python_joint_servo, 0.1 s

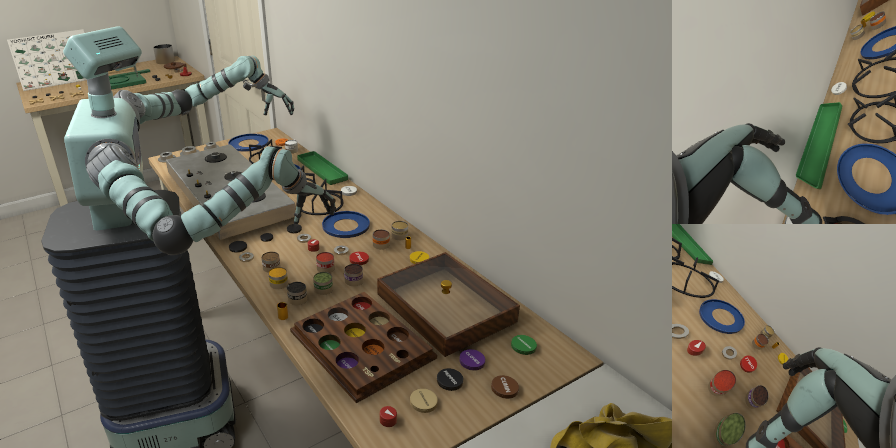R joints 39 69 -10 95 99 -92 33, 532 -394 223, 0 0 -100, 97 26 0, 81, tips 13 -10 103, 20 89 104, 5 90 105. L joints 46 63 -11 80 97 -94 24, 575 419 224, 0 0 -100, -97 26 0, 81, tips 13 10 103, 20 -89 104, 5 -90 105. Torso joints 290. Base. Camera 291 -1684 969, 19 84 -51, 97 -25 -4
right.servo_j([0.673, 1.206, -0.182, 1.658, 1.732, -1.597, 0.576])
right.gripper.move(0.081)
right.move_thumb(0.013, -0.010, 0.103)
right.move_index(0.020, 0.089, 0.104)
right.move_middle(0.005, 0.090, 0.105)
left.servo_j([0.807, 1.099, -0.192, 1.399, 1.694, -1.632, 0.412])
left.gripper.move(0.081)
left.move_thumb(0.013, 0.010, 0.103)
left.move_index(0.020, -0.089, 0.104)
left.move_middle(0.005, -0.090, 0.105)
torso.move(0.290)
base.move(0.000, 0.000, 0.000)

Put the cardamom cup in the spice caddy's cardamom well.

right.servo_j([0.710, 1.322, -0.289, 1.681, 1.776, -1.473, 0.567])
left.servo_j([0.843, 1.180, -0.284, 1.415, 1.747, -1.567, 0.418])
torso.move(0.270)
